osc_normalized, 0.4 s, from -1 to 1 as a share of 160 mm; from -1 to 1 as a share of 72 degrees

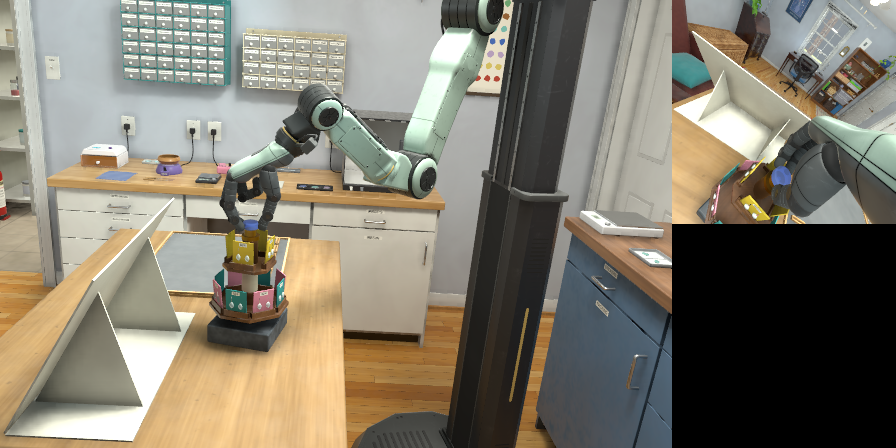R 591 255 247, 1 0 -100, 98 -20 1, 22, tips 16 34 148, 31 74 150, 8 76 150, -13 52 67. Base. Camera 639 1329 601, -19 -93 -31, -98 18 6

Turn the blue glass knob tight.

[0.002, 0.002, 0.001, 0.000, 0.000, 0.000, 0.54, -0.045, -0.109, 0.026, 0.003, 0.055, 0.014, 0.007, 0.080, 0.027, 0.000, 0.000, 0.000, 0.000, 0.000, 0.000]
